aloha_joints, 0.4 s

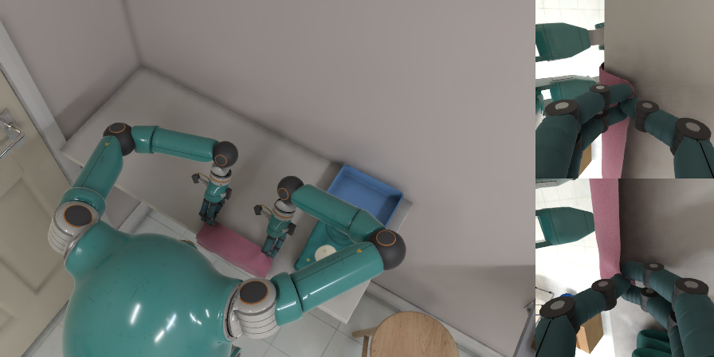R joints 96 68 -81 122 110 -80 79, 316 -162 833, -44 7 -90, 89 -13 -44, 0, tips 0 -4 142, 12 6 145, -12 3 143. L joints 91 38 -67 103 102 -99 -102, 343 38 833, -44 4 -90, 89 -11 -44, 0, tips 0 5 142, 12 -2 144, -12 -4 145. Torso joints 413. Base. Camera -254 -399 2280, 47 20 -86, 40 -92 1
[1.590, 0.671, -1.161, 1.802, 1.782, -1.720, -1.782, 0.00, 0.000, 0.005, 0.142, 0.012, -0.002, 0.144, -0.012, -0.004, 0.145, 1.676, 1.190, -1.422, 2.124, 1.919, -1.401, 1.376, 0.00, 0.000, -0.004, 0.142, 0.012, 0.006, 0.145, -0.012, 0.003, 0.143, 0.413, 0.000, 0.000, 0.000]

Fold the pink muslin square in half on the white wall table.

[1.607, 0.652, -1.157, 1.719, 1.769, -1.737, -1.842, 0.00, 0.000, -0.019, 0.126, 0.012, 0.015, 0.134, -0.012, 0.018, 0.132, 1.679, 1.184, -1.412, 2.061, 1.912, -1.421, 1.328, 0.00, 0.000, 0.019, 0.126, 0.012, -0.015, 0.133, -0.012, -0.014, 0.134, 0.413, 0.000, 0.000, 0.000]
